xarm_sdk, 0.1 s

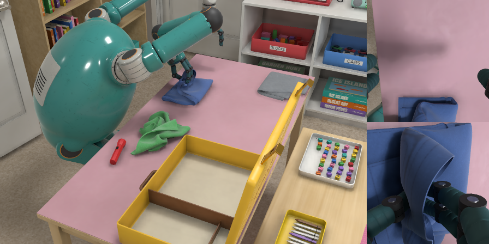R 383 -96 47, 35 -43 -83, 53 -64 55, 1, tips 0 -21 143, 12 -4 145, -12 -4 145. L 553 36 140, 0 0 -100, 64 -77 0, 109, tips 0 64 145, 12 -62 147, -12 -62 147. Base. Camera -351 -1572 978, 35 74 -58, 90 -44 -1
right.set_servo_cartesian([382.7, -96.0, 47.0, 146.4, -0.2, 39.5])
right.set_gripper_position(4)
right.move_thumb(0.0, -21.4, 142.7)
right.move_index(11.5, -3.7, 144.9)
right.move_middle(-11.5, -3.7, 144.7)
left.set_servo_cartesian([552.6, 36.1, 139.5, 179.8, 0.1, 39.8])
left.set_gripper_position(737)
left.move_thumb(0.0, 64.0, 145.4)
left.move_index(11.5, -62.5, 147.0)
left.move_middle(-11.5, -62.4, 147.1)
base.move(0.0, 0.0, 0.0)

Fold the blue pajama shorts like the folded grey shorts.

right.set_servo_cartesian([382.6, -95.9, 47.5, 147.0, -0.2, 39.5])
right.set_gripper_position(0)
right.move_thumb(0.0, 5.2, 130.3)
right.move_index(11.5, -23.1, 131.5)
right.move_middle(-11.5, -23.0, 131.4)
left.set_servo_cartesian([552.7, 36.0, 139.5, 179.8, 0.1, 39.8])
left.set_gripper_position(741)
left.move_thumb(0.0, 64.4, 145.1)
left.move_index(11.5, -62.8, 146.9)
left.move_middle(-11.5, -62.8, 147.0)
